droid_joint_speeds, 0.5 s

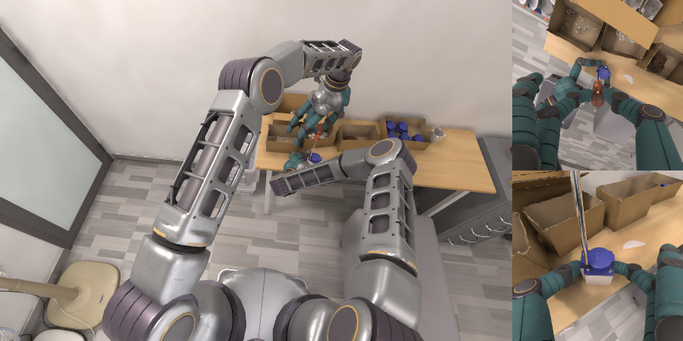R joints 20 90 23 96 25 -86 51, 804 -197 35, 73 -48 -50, -54 -84 3, 56, tips 0 -45 223, 37 137 227, 0 40 224, -37 125 232. L joints -21 71 9 55 -31 67 158, 807 -173 295, 1 3 -100, 47 -88 -2, 19, tips 0 26 231, 37 -124 233, 0 -21 233, -37 -124 232. Torso joints 231. Camera 45 6 1167, 51 6 -86, 12 -99 0

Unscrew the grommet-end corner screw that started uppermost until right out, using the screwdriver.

[0.00, 0.00, 0.00, 0.00, 0.00, 0.00, 0.00, 0.79, 0.000, 0.000, 0.000, 0.000, 0.000, 0.000, 0.000, 0.000, 0.000, 0.000, 0.000, 0.000, 0.04, -0.02, 0.10, 0.03, -0.10, 0.01, -0.51, 0.98, 0.000, 0.000, 0.000, 0.000, 0.000, 0.000, 0.000, 0.000, 0.000, 0.000, 0.000, 0.000, 0.000]
